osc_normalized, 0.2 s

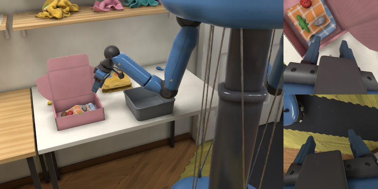R 498 -192 743, 0 0 -100, 100 0 0, 81. L 110 672 923, 8 45 -89, 99 -17 0, 48. Base. Camera -1123 187 1584, 86 17 -48, 18 -98 -3

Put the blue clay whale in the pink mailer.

[0.000, 0.000, 0.000, 0.000, 0.000, 0.000, -0.71, 0.175, -0.212, 0.022, 0.015, -0.003, -0.147, -0.02, 0.000, 0.000, 0.000]
